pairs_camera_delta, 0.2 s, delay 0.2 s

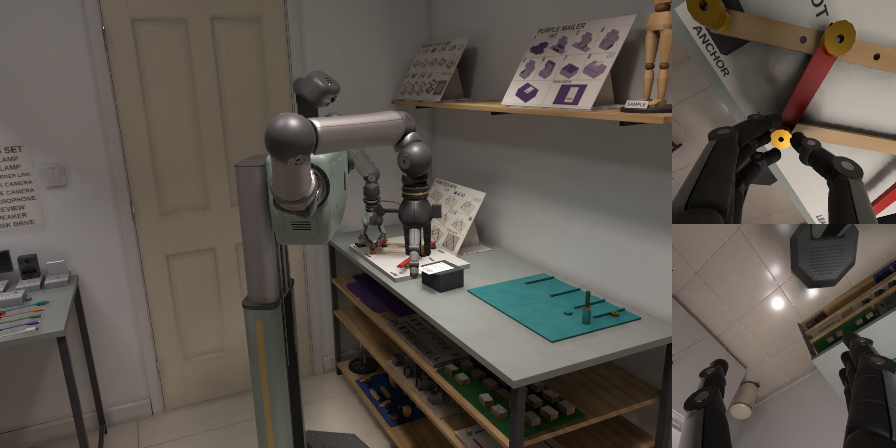R 186 82 1252, 5 96 26, 20 -27 94, 126, tips 0 -75 145, 23 74 147, 0 74 147, -23 74 147. L 164 84 2375, 5 96 26, 98 0 -18, 19, tips 0 16 144, 23 -11 144, 0 -21 147, -23 -9 144. Base. Camera 800, -5 -96 -27

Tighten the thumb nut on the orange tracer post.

R: position x=+0 y=+0 z=+0 rotation rx=+0.0 ry=+0.0 rz=+0.0 | L: position x=-2 y=+0 z=+1 rotation rx=+2.0 ry=+35.9 rz=+9.7 grip=-15 thumb thumb_x=+0 thumb_y=-7 thumb_z=-3 index index_x=+0 index_y=-2 index_z=+1 middle middle_x=+0 middle_y=+9 middle_z=-3 ring ring_x=+0 ring_y=-1 ring_z=+1 | base forward=+0 left=+0 turn_left=+0.0
